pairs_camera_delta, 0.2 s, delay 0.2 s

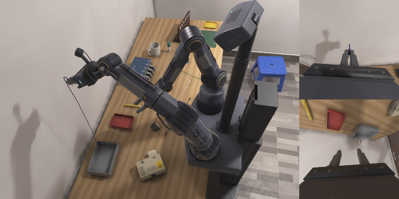R -71 45 1370, -69 55 47, 21 77 -60, 50. L -319 -76 956, -80 22 56, 32 -63 71, 7. Base. Camera 1372, -12 -58 -80

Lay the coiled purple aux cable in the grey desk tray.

R: position x=-4 y=+2 z=+1 rotation rx=+0.1 ry=+0.3 rz=-0.2 | L: position x=-6 y=+4 z=+2 rotation rx=+0.0 ry=+0.4 rz=-0.3 grip=-6 | base forward=+29 left=+12 turn_left=-0.5
